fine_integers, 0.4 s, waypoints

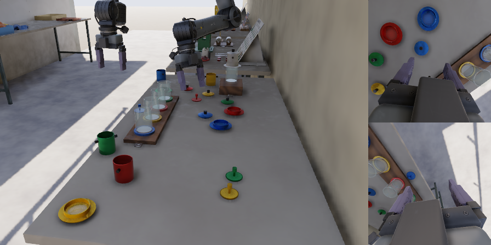R 463 6 186, 0 0 -100, 0 -100 0, 94. L 393 326 124, 19 27 -94, 81 -58 0, 76. Base. Camera 1436 741 469, -84 -36 -41, -40 92 0
46312,588,18646,-31411,1,7,9400,39316,32561,12417,-26248,-13520,-4430,7580,0,0,0

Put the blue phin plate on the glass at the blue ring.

46305,596,18642,-31415,-1,-2,9400,45912,46113,5766,-26222,-13504,-4543,7580,5,24,-1
